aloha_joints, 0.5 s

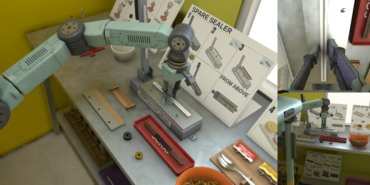R joints -19 108 85 70 75 100 35, 802 -184 860, 0 0 -100, -100 -4 0, 21. Torso joints 501. Camera 275 -727 1574, 42 59 -69, 84 -54 5
[-0.328, 1.881, 1.490, 1.213, 1.307, 1.750, 0.608, 0.17, 0.501]

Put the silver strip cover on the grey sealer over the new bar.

[-0.321, 1.896, 1.481, 1.194, 1.298, 1.767, 0.615, 0.21, 0.502]
